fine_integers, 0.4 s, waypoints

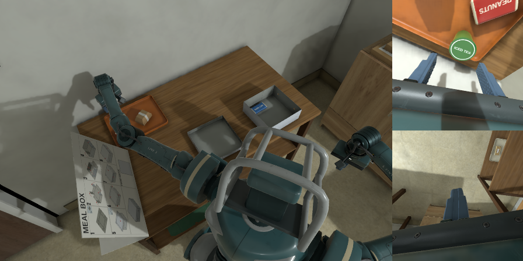R 432 -138 138, 1 0 -100, 0 100 0, 0. L 133 863 98, 4 24 -97, -99 11 -1, 74. Base. Camera -196 -29 1075, 39 39 -83, 62 -78 -8
43154,-13751,13815,-20,31358,56,0,13310,86256,9803,-19673,21888,2258,7383,0,0,0

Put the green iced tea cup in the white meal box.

43136,-13773,13825,-21,31363,51,0,12593,86473,4008,-19649,21840,2394,7383,6,-12,3
